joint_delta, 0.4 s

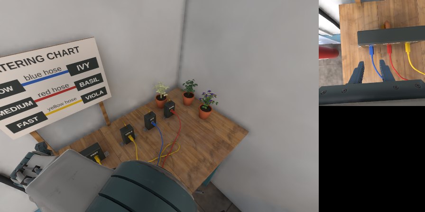R joints -107 36 3 89 -17 37 35, -122 607 987, 2 35 -94, 100 -7 0, 36. Torso joints 532. Base. Head 46 43. Camera -19 210 1549, 51 52 -68, 72 -70 0

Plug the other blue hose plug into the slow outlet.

R485393509569505545515500 B500500500
